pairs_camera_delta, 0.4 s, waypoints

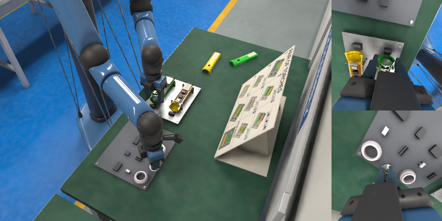R -40 189 1050, 3 66 75, -35 -70 62, 13. L -46 -53 1230, 2 65 76, -87 -35 33, 48. Base. Camera 940, -2 -66 -75

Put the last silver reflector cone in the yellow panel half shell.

R: position x=+5 y=-29 z=-19 rotation rx=+1.5 ry=+4.1 rz=-1.8 grip=-4 | L: position x=+7 y=-18 z=-31 rotation rx=-0.7 ry=-8.2 rz=-4.2 | base forward=+0 left=+0 turn_left=+0.0
